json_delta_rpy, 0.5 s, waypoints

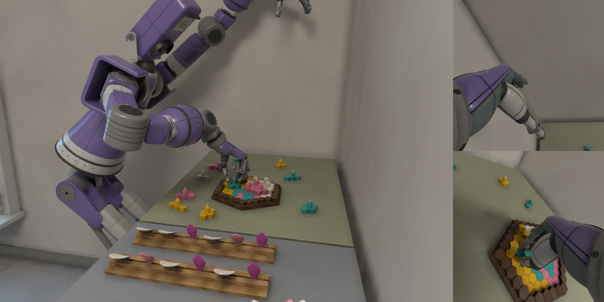R 440 -177 847, 2 0 -100, 93 36 1, 19, tips 16 29 125, 24 63 126, 6 64 126, -10 40 61. L 634 136 1399, 22 -21 -95, -96 -22 -17, 96, tips 15 12 123, 21 -106 124, 4 -106 125, -13 -107 122. Base. Camera 507 -1271 1251, -8 96 -27, 100 9 1

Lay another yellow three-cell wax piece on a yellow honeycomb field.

{"right": {"position": {"x": -3.6, "y": -3.4, "z": 27.5}, "rotation": {"roll": 0.0, "pitch": 0.6, "yaw": 1.7}, "grip": 0.24, "thumb": {"thumb_x": -1.0, "thumb_y": -0.7, "thumb_z": 0.0}, "index": {"index_x": 0.0, "index_y": 2.7, "index_z": 0.0}, "middle": {"middle_x": 0.0, "middle_y": 2.1, "middle_z": 0.0}, "ring": {"ring_x": 0.0, "ring_y": -0.3, "ring_z": 5.1}}, "left": {"position": {"x": -0.2, "y": 0.2, "z": 0.0}}}
